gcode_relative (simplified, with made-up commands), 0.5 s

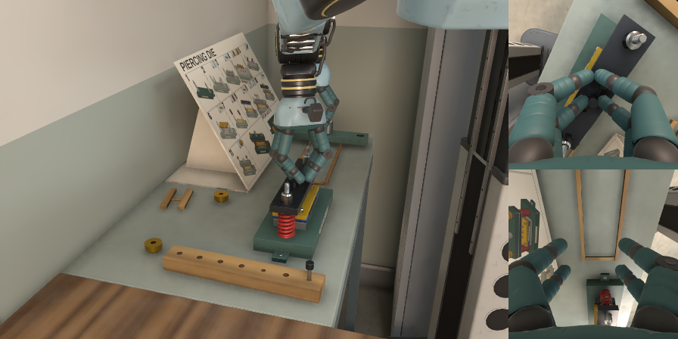R 276 -129 937, 0 0 -100, -96 27 0, 57, tips 18 -37 131, 19 36 131, -19 36 130, -19 -37 131. L 310 137 928, -5 20 -98, 97 24 0, 0, tips 19 9 129, 19 -7 128, -19 -13 131, -19 13 130. Base. Camera 376 906 1273, 2 -92 -40, -100 -2 -1

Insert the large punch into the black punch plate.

T1 G91 G1 X0.0 Y0.0 Z0.0 A0.0 B0.0 C0.0 S57.0
T2 G91 G1 X-0.7 Y1.6 Z3.8 A0.0 B-0.2 C-0.3 S20.7
T2 M100 (thumb) 0.0 6.9 1.2
T2 M100 (index) 0.0 -9.7 2.6
T2 M100 (middle) 0.0 -10.3 2.5
T2 M100 (ring) 0.0 9.9 2.6
